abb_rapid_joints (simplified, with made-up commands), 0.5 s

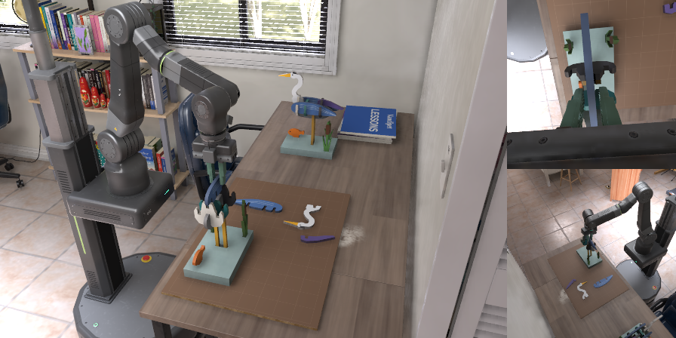R joints 15 25 82 1 73 74, 493 -181 273, 1 1 -100, 100 1 1, 19. Torso joints 417. Base. Camera 946 -1159 952, -28 81 -52, 95 32 -3
MoveAbsJ [15.1,24.5,82.4,0.8,72.6,74.0], v10, fine, tool0;
g_MoveTo 19.4;
Set_torso [417.5];
Set_base [0.0,0.0,0.0];

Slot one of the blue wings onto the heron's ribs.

MoveAbsJ [15.1,24.2,81.8,0.8,73.5,74.0], v10, fine, tool0;
g_MoveTo 0.2;
